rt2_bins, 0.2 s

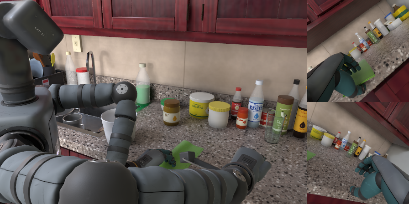R 568 -184 1055, 37 41 -83, 74 42 53, 40, tips 15 19 124, 21 74 125, 4 74 125, -13 75 122, -27 77 109. L 443 23 941, 60 30 -74, -67 -33 -67, 41, tips 15 -19 124, 21 -74 126, 4 -76 126, -12 -74 122, -27 -76 110. Camera 207 -602 1448, 27 89 -36, 96 -29 0

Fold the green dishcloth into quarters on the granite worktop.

0 128 128 128 128 128 128 148 128 128 128 128 128 128 128 128 128 128 128 128 128 128 128 126 127 132 128 128 128 178 128 126 128 128 133 128 128 130 128 128 131 128 128 131 128
